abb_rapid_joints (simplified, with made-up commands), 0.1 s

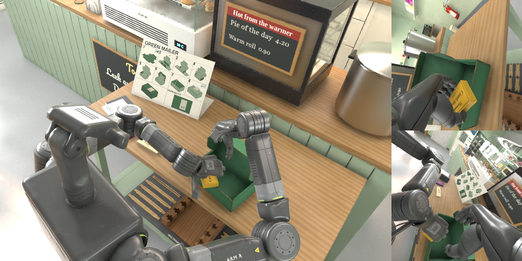R joints 84 27 -50 95 88 -90 -4, 466 -41 1132, 0 0 -100, 34 94 0, 62, tips 15 8 124, 21 85 125, 4 85 125, -13 85 122, -27 88 109. L joints 77 17 -86 110 32 -94 48, 467 8 933, 22 38 -90, -86 51 0, 53, tips 15 -14 124, 21 -82 125, 4 -82 125, -13 -77 122, -28 -88 110. Torso joints 298. Base. Camera -113 -475 1896, 52 50 -70, 73 -69 5
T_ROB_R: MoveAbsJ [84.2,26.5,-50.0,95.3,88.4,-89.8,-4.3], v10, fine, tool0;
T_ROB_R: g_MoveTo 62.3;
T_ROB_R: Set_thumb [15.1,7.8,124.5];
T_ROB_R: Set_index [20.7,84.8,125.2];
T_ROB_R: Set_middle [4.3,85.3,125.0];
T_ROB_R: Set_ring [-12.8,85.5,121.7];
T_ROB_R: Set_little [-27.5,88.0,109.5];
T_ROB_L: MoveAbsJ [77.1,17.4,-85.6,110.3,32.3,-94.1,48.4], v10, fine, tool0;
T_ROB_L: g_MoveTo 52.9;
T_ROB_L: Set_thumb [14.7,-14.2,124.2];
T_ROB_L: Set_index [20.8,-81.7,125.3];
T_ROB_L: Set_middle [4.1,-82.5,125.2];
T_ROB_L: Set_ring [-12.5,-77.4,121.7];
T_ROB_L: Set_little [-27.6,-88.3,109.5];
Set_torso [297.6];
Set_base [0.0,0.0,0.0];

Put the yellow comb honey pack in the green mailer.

T_ROB_R: MoveAbsJ [84.0,26.5,-50.0,95.4,88.3,-89.6,-4.3], v20, fine, tool0;
T_ROB_R: g_MoveTo 62.4;
T_ROB_R: Set_thumb [15.2,7.7,124.4];
T_ROB_R: Set_index [20.5,84.3,125.4];
T_ROB_R: Set_middle [4.3,84.6,125.2];
T_ROB_R: Set_ring [-12.8,85.2,121.7];
T_ROB_R: Set_little [-27.4,87.1,109.5];
T_ROB_L: MoveAbsJ [77.4,15.1,-86.0,109.1,32.3,-95.3,49.5], v150, fine, tool0;
T_ROB_L: g_MoveTo 37.8;
T_ROB_L: Set_thumb [14.8,-34.5,121.1];
T_ROB_L: Set_index [20.8,-68.3,124.2];
T_ROB_L: Set_middle [4.2,-76.9,124.3];
T_ROB_L: Set_ring [-12.0,-74.8,120.9];
T_ROB_L: Set_little [-27.7,-89.4,109.5];
Set_torso [298.7];
Set_base [0.1,0.2,0.0];
